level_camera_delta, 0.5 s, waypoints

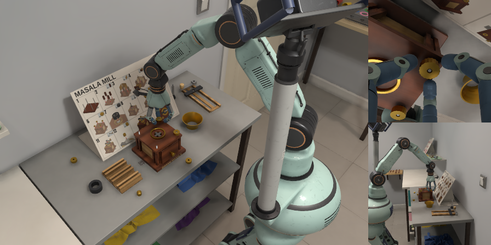R -85 931 1013, 1 100 0, 71 -1 70, 34, tips 0 -25 146, 22 12 147, -21 13 147. Base. Camera 1049, 1 68 73, 100 -2 0

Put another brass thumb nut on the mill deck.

R536449461500442501512t500494500i505503500m494503500
